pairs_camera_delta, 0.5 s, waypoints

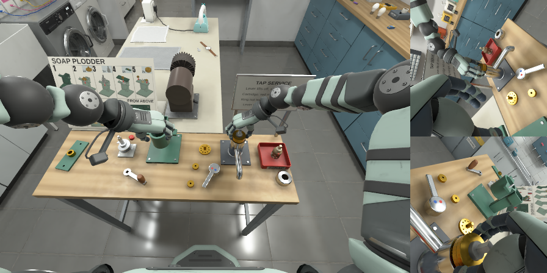R 124 -3 657, -1 60 80, -100 -2 0, 44, tips 13 10 105, 20 67 106, 5 68 105, -9 33 56. L -128 1 480, -7 35 94, -97 19 -14, 40, tips 13 -13 105, 20 -65 105, 5 -66 105, -8 -33 55. Base. Head 0 53. Camera 645, 0 -60 -80

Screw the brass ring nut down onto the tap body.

R: position x=-2 y=-1 z=+0 rotation rx=-0.8 ry=+29.2 rz=+39.4 grip=-17 thumb thumb_x=+1 thumb_y=+22 thumb_z=-4 index index_x=-1 index_y=-12 index_z=-2 middle middle_x=-1 middle_y=-13 middle_z=-3 ring ring_x=+0 ring_y=+0 ring_z=-5 | L: position x=+1 y=+0 z=+0 grip=+1 thumb thumb_x=+0 thumb_y=+1 thumb_z=+0 middle middle_x=+0 middle_y=+0 middle_z=+0 ring ring_x=+0 ring_y=+0 ring_z=+0 | base forward=+0 left=+0 turn_left=+0.0
